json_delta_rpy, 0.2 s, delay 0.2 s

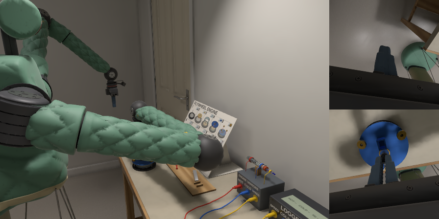R 525 175 91, 0 -1 -100, -4 -100 1, 7. L 511 694 212, 1 0 -100, 0 -100 0, 0. Base. Camera 178 -965 615, 37 89 -26, 92 -40 -5

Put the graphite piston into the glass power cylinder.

{"right": {"position": {"x": 0.1, "y": -0.1, "z": -5.5}, "grip": 0.00}}
